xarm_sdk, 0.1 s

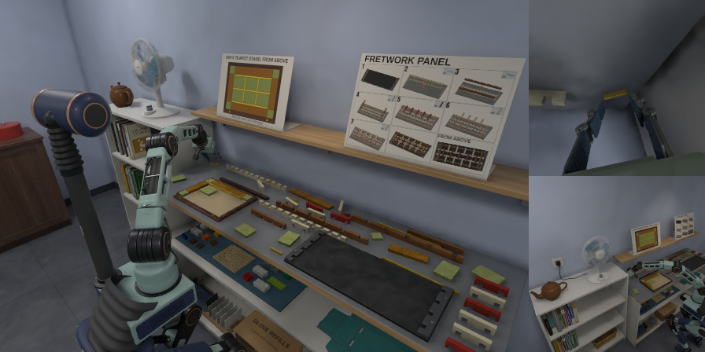R 672 497 30, 55 33 -76, -51 86 0, 56. Base. Camera -298 -830 694, 64 63 -43, 68 -73 -4
arm.set_servo_cartesian([672.4, 496.7, 30.1, 179.9, 40.2, -149.2])
arm.set_gripper_position(346)
base.move(0.0, 0.0, 0.0)

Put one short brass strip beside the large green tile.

arm.set_servo_cartesian([672.4, 496.7, 20.0, 179.9, 40.2, -149.2])
base.move(0.0, 0.1, 0.0)
